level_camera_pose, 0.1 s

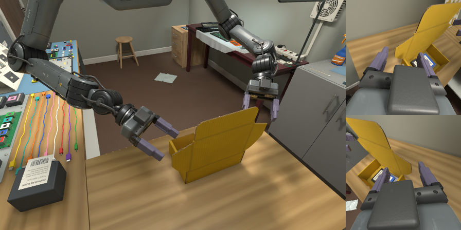R -17 389 342, 82 41 -41, -45 1 -89, 80. L 289 390 474, -27 41 -87, -96 -1 29, 80. Base. Camera 1437, 0 64 77, 100 0 0
R496597336582541459455501411080 L572598368473541413404499529080 B500500500

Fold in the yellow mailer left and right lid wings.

R497598335582541459455501411080 L572598367473541413404499529080
